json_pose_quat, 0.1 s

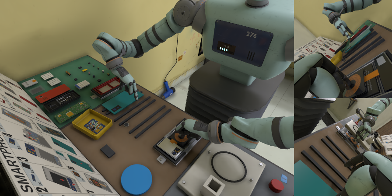R 421 -260 62, 0 1 -100, 2 100 1, 61, tips 13 -11 103, 13 88 104, 6 37 63. L 426 5 31, 9 -40 -91, -31 86 -41, 0, tips 18 -37 67, 14 -40 104, 5 -37 62. Base. Camera 804 197 537, -56 -52 -64, -69 73 1
{"right": {"position": [0.421, -0.260, 0.062], "rotation": [0.001, 0.012, 1.000, 0.004], "gripper": 0.061, "thumb": [0.013, -0.011, 0.103], "index": [0.013, 0.088, 0.104], "middle": [0.006, 0.037, 0.063]}, "left": {"position": [0.426, 0.005, 0.031], "rotation": [0.009, -0.165, 0.964, -0.210], "gripper": 0.000, "thumb": [0.018, -0.037, 0.067], "index": [0.014, -0.040, 0.104], "middle": [0.005, -0.037, 0.062]}, "base": [0.000, 0.000, 0.000]}

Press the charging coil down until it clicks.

{"right": {"position": [0.421, -0.288, 0.063], "rotation": [0.000, 0.006, 1.000, -0.001], "thumb": [0.013, -0.010, 0.103], "index": [0.013, 0.089, 0.104]}, "left": {"position": [0.425, 0.006, 0.026], "rotation": [0.010, -0.165, 0.964, -0.210], "index": [0.014, -0.040, 0.105], "middle": [0.005, -0.037, 0.063]}, "base": [0.000, 0.000, -0.001]}
